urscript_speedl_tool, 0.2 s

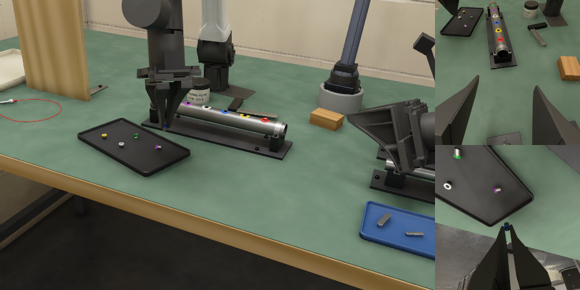R -76 318 668, 8 94 -34, 95 3 31, 8. L 253 280 649, -75 45 49, 62 19 76, 75. Camera 1189, 2 47 88, 100 -4 0

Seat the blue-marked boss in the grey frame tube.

speedl(in_tool([0.036, 0.206, -0.104, -0.21, -0.18, -0.64]), a=5) # right
rq_move(240) # right
speedl(in_tool([0.000, 0.000, 0.000, 0.00, 0.00, 0.00]), a=5) # left
rq_move(0) # left
